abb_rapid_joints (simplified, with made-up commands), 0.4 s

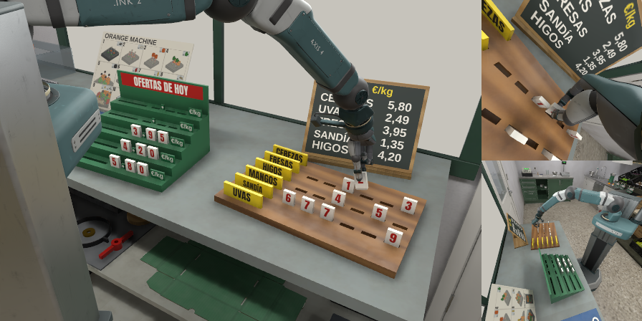R joints 64 78 53 21 -33, 362 -639 77, -33 -7 -94, 77 -60 -22, 0, tips 16 36 124, 16 57 126, 6 44 67. Torso joints 844. Base. Camera -441 -326 567, 87 -1 -49, 0 -100 2
MoveAbsJ [64.3,78.4,53.2,20.6,-32.7], v10, fine, tool0;
g_MoveTo 0.0;
Set_thumb [15.8,36.4,124.4];
Set_index [16.0,56.6,126.0];
Set_middle [6.4,44.2,67.4];
Set_torso [844.4];
Set_base [0.0,0.0,0.0];

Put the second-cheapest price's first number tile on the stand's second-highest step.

MoveAbsJ [61.3,62.1,70.3,19.9,-30.9], v300, fine, tool0;
Set_thumb [16.2,42.6,122.6];
Set_index [17.1,50.0,124.0];
Set_middle [6.3,44.0,67.2];
Set_base [-0.1,0.0,0.0];
